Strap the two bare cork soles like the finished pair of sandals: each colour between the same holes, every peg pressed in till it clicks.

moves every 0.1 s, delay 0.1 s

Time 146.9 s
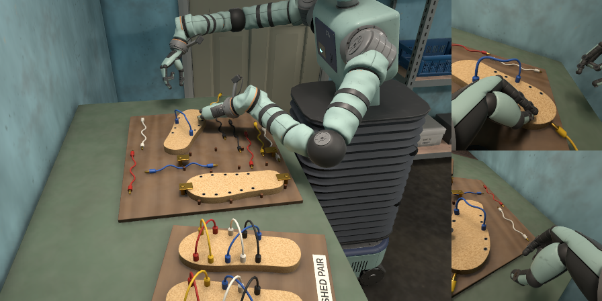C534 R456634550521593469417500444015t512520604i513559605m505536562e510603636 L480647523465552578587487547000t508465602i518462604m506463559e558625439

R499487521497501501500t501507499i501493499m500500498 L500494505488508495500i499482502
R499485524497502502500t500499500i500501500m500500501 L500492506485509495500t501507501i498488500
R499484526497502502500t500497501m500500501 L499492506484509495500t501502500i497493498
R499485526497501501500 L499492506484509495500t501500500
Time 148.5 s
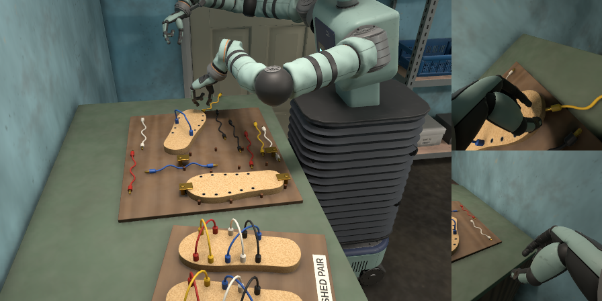C534 R451609593507587451413481454015t513520605i513559605m505536562e528595666 L479643533504600505600496504012t513478604i513444605m506464562e526593462

R500485522497501502500 L501498508484508502500
R500488517498501502500 L502499508484508502500
R500492512499501501500 L502500507484508503500
R501495506 L501501506484508504500
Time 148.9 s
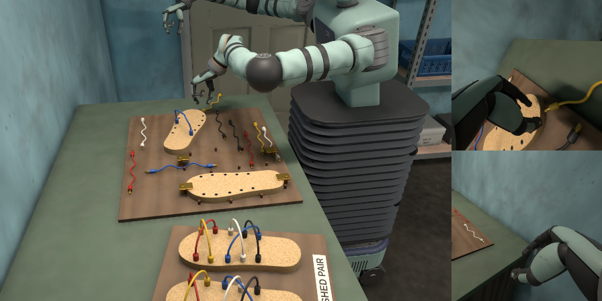C534 R451604602504585448413477456015t513520605i513559605m505536562e531594669 L480643536500598479600498492012t513478604i513444605m506464562e522590472

L502502506484508504500
L502502506484507504500
L502503506484507505500
L502504506485508505500
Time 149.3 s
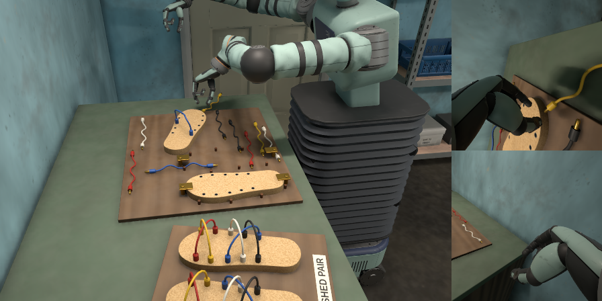C534 R451604603504585448413477457015t513520605i513559605m505536562e531594669 L479645538491589456598501480012t513478604i513444605m506463562e520589481

L502504505485508505500
L503503505485507506500
L503503505487506506500
R501498499 L502503503489505505500
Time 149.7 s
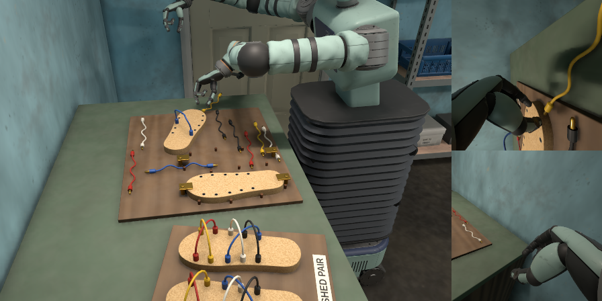C534 R451604603504585448413477457015t513520605i513559605m505536562e531594669 L479647540477575438595503469012t513478604i513444605m506464562e518589490

L502501502492504504500
L502500501
hold
L501498499500500500500
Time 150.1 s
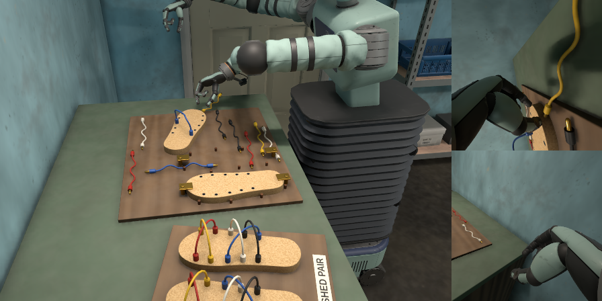C534 R450604603504585448413477457015t513520605i513559605m505536562e531594669 L479647541471568433593504464012t513478604i513444605m506463562e518590492

L501498499
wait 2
R502498498 L502499498
R502498497 L502499497
hold
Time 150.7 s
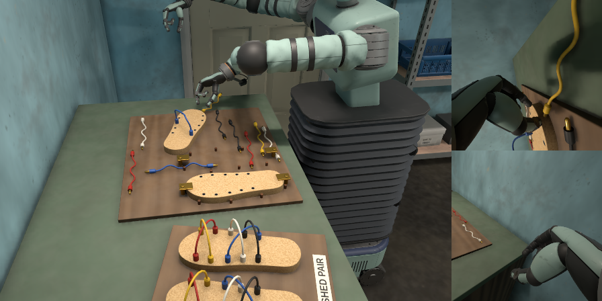C534 R451604603504585448413477457015t513520605i513559605m505536562e531594669 L479648540471568433593504464012t513478604i513444605m506464562e518590492

hold
hold
L501502499500501500500
L501507499
L501511499500501500500
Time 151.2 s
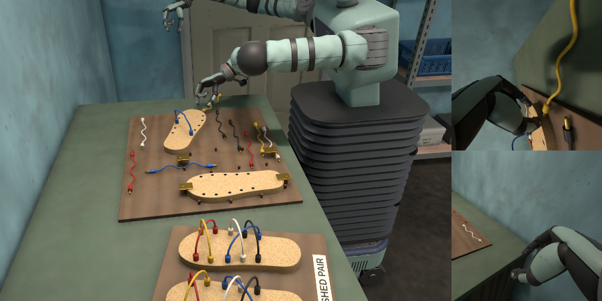C534 R451604603504585448413477457015t513520605i513559605m505536562e531594669 L479649540471568433593503463012t513478604i513444605m506463562e518591492

L502513500
L501510500500501500500
L501506499
L502502499
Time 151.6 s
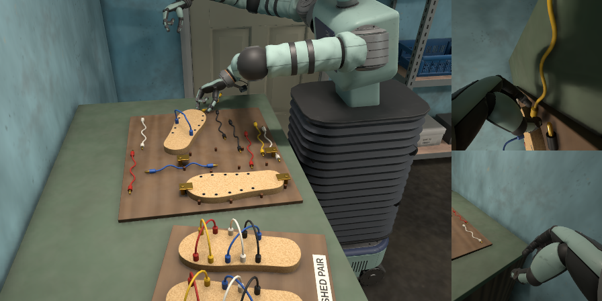C534 R451604603504585448413477457015t513520605i513559605m505536562e531594669 L479654541470568433592503462012t512478604i513444605m506463562e519595492

hold
Lt502499501i500502500
Lt502497500i500504500
L501501498
Lt502496500i501505500
Li501506500
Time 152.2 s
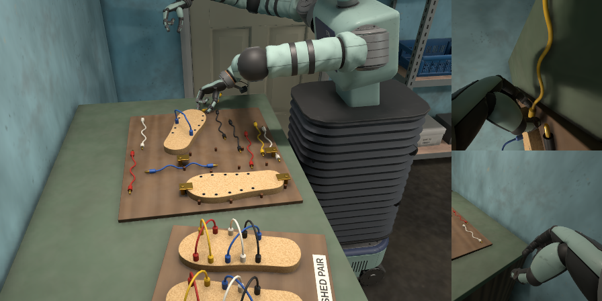C534 R451603603504585448413477457015t513520605i513559605m505536562e531594669 L479654541470568433592503462010t511477604i512445606m506464562e519595492

Lt502495500
Lt502495500i501507500
Lt502494500i501508499
Li501510499
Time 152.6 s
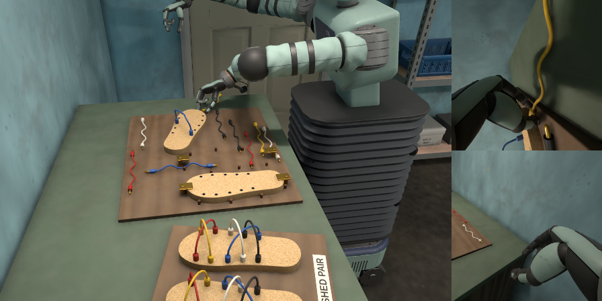C534 R451604603504585448413477457015t513520605i513559605m505536562e531594669 L479654541469568433592504462006t511474605i513447607m506464562e519595492

Lt502494500i502511499
Lt502493499
Lt501493500
Lt502494498i502509497
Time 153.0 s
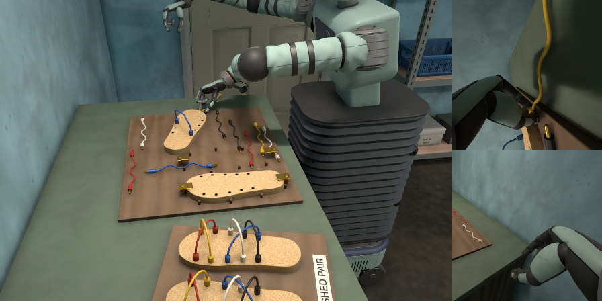C534 R451603603504585448413477457015t513520605i513559605m505536562e531594669 L479654541470568433592504462001t511471605i513451607m506464562e519595492

Lt502490497i502514496m500500499
Lt503485495i503518494m500500497
Lt503484495
Lm500500497
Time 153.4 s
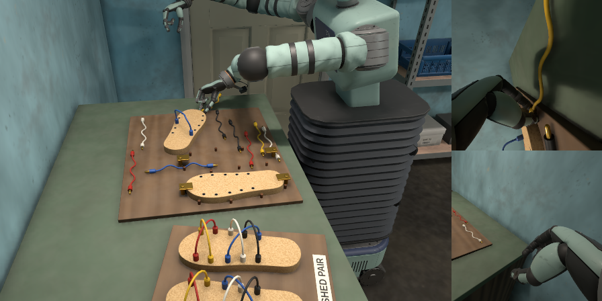C534 R451603603504585448413477457015t513520605i513559605m505536562e531594669 L479654541469568433592504462000t511471605i514452607m506463560e519595492

Lt503486495m500500497
hold
hold
Lm500500497
